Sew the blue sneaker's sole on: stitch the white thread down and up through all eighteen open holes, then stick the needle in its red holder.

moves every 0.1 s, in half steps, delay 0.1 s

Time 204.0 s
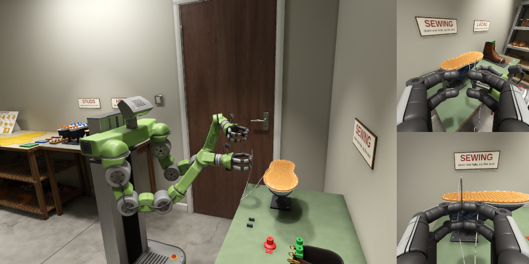C514 R560611524595500468468500405000t518493630i518505631m482507630r482495630e445662532 L556590553538515409408501462012t518514631i518486631m482486630r482514630e492648610

L509510404478522495500
L505504419488510497500
L499500441495504498500
L499500463
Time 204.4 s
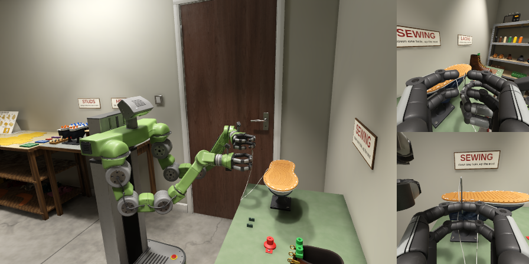C514 R560611524595500468468500405000t518493630i518505631m482507630r482495630e445662532 L558592534525500403403500475012t518514631i518486631m482486630r482514630e493651602

L499498483
Le508510494
hold
hold
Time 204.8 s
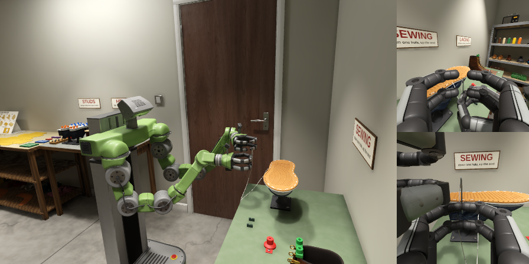C514 R560611524595500468468500405000t518493630i518505631m482507630r482495630e445662532 L558592531525500403403500475012t518514631i518486631m482486630r482514630e493651601

hold
hold
R499498498 L497498497
R500498496
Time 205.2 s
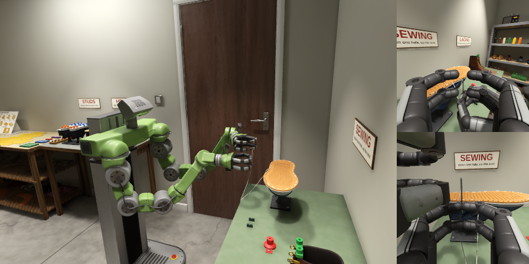C514 R560611524595500468468500405000t518493630i518505631m482507630r482495630e445662532 L558592531525500403403500475012t518514631i518486631m482486630r482514630e493651601

L497498497
hold
hold
hold
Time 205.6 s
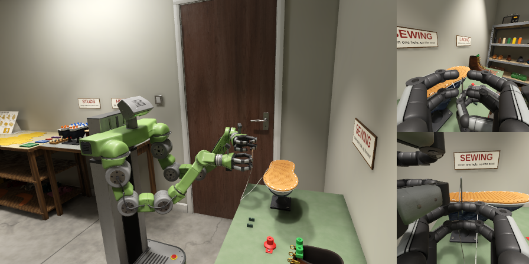C514 R560611523595500468468500405000t518493630i518505631m482507630r482495630e445662532 L558592530525500403403500475012t518514631i518486631m482486630r482514630e493651601

hold
hold
hold
hold
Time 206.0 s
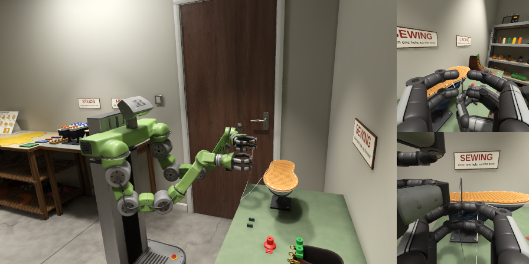C514 R560611523595500468468500405000t518493630i518505631m482507630r482495630e445662532 L558592531525500403403500475012t518514631i518486631m482486630r482514630e493651601

hold
hold
hold
hold
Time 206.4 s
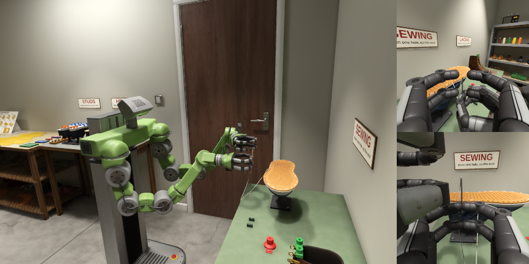C514 R560611523595500468468500405000t518493630i518505631m482507630r482495630e445662532 L558592531525500403403500475012t518514631i518486631m482486630r482514630e493651601

hold
hold
hold
hold
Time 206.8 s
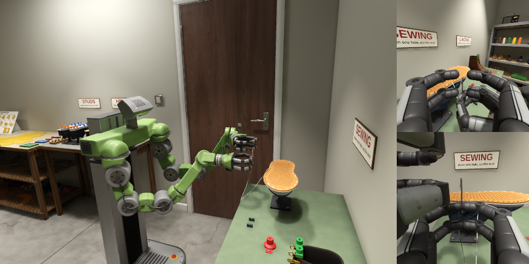C514 R560610523595500468468500405000t518493630i518505631m482507630r482495630e445662532 L558592531525500403403500475012t518514631i518486631m482486630r482514630e493651601

hold
hold
hold
hold
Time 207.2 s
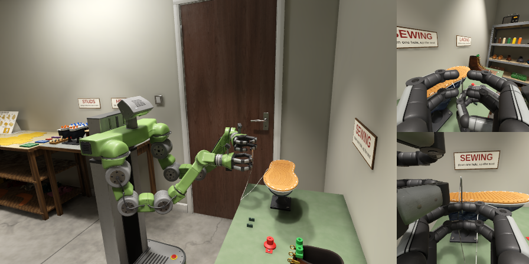C514 R560611523595500468468500405000t518493630i518505631m482507630r482495630e445662532 L558592531525500403403500475012t518514631i518486631m482486630r482514630e493651601

hold
hold
hold
hold
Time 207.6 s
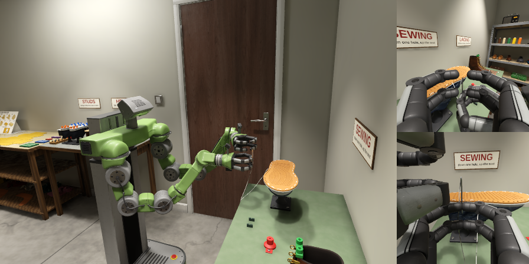C514 R560610523595500468468500405000t518493630i518505631m482507630r482495630e445662532 L558592531525500403403500475012t518514631i518486631m482486630r482514630e493651601

hold
hold
hold
hold
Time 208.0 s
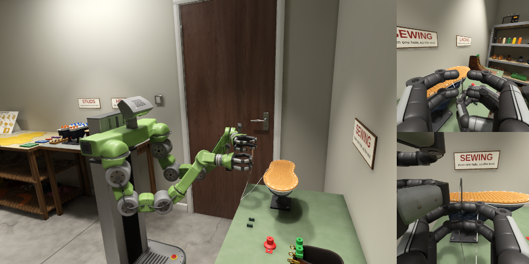C514 R560610523595500468468500405000t518493630i518505631m482507630r482495630e445662532 L558592531525500403403500475012t518514631i518486631m482486630r482514630e493651601

hold
hold
hold
hold
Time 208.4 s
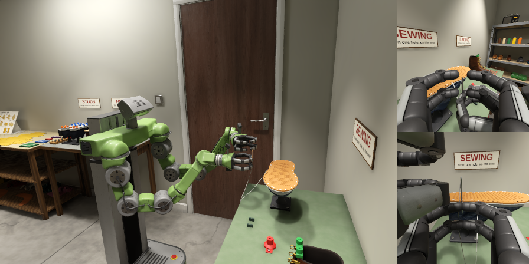C514 R560611523595500468468500405000t518493630i518505631m482507630r482495630e445662532 L558592531525500403403500475012t518514631i518486631m482486630r482514630e493651601

hold
hold
hold
hold
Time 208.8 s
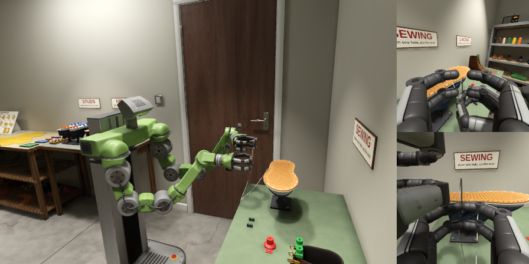C514 R560611523595500468468500405000t518493630i518505631m482507630r482495630e445662532 L558592531525500403403500475012t518514631i518486631m482486630r482514630e493651601

hold
hold
hold
hold
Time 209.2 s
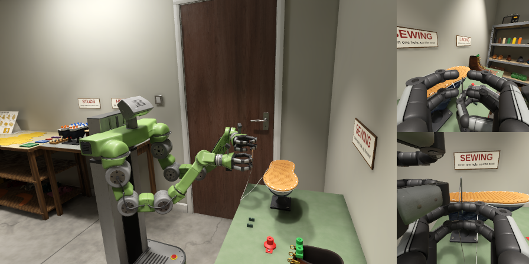C514 R560611523595500468468500405000t518493630i518505631m482507630r482495630e445662532 L558592531525500403403500475012t518514631i518486631m482486630r482514630e493651601

hold
hold
hold
hold
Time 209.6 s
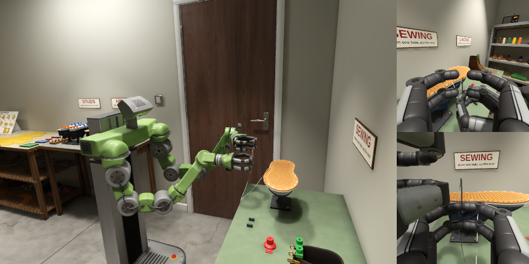C514 R560611523595500468468500405000t518493630i518505631m482507630r482495630e445662532 L558592531525500403403500475012t518514631i518486631m482486630r482514630e493651601

hold
hold
hold
hold
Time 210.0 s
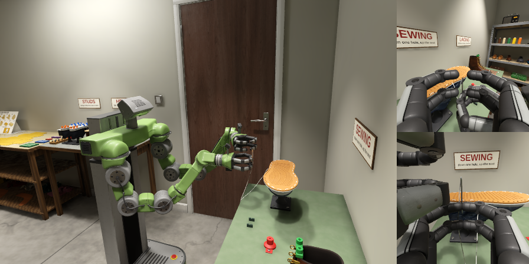C514 R560611523595500468468500405000t518493630i518505631m482507630r482495630e445662532 L558592531525500403403500475012t518514631i518486631m482486630r482514630e493651601

hold
hold
hold
hold
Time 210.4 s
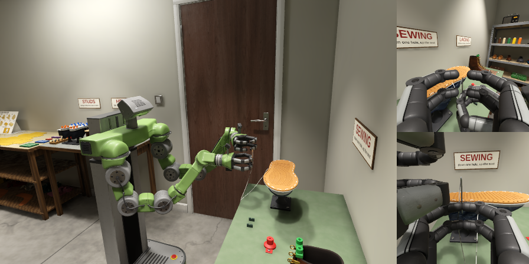C514 R560611523595500468468500405000t518493630i518505631m482507630r482495630e445662532 L558592531525500403403500475012t518514631i518486631m482486630r482514630e493651601

hold
hold
hold
hold
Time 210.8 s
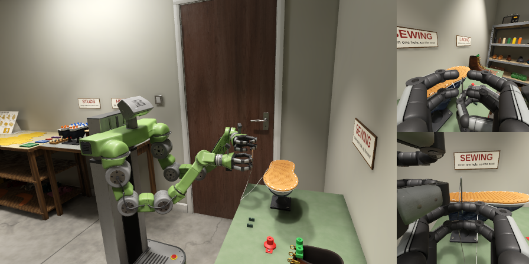C514 R560610523595500468468500405000t518493630i518505631m482507630r482495630e445662532 L558592531525500403403500475012t518514631i518486631m482486630r482514630e493651601

hold
hold
hold
L499498489
